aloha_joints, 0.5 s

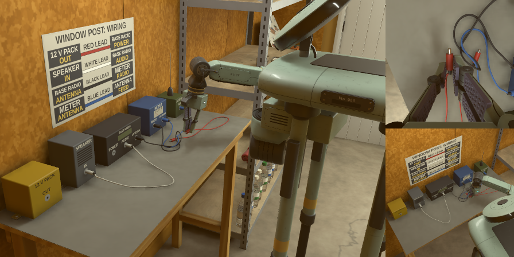R joints 82 104 -67 124 -68 93 -45, 597 -89 929, 11 6 -99, 99 3 11, 11. Torso joints 575. Base. Camera -191 1105 1531, 50 -77 -39, -83 -55 3
[1.433, 1.815, -1.169, 2.162, -1.179, 1.631, -0.790, 0.09, 0.575, 0.000, 0.000, 0.000]

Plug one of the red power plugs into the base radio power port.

[1.412, 1.896, -1.042, 2.404, -1.377, 1.391, -0.053, 0.00, 0.575, 0.000, 0.000, 0.000]
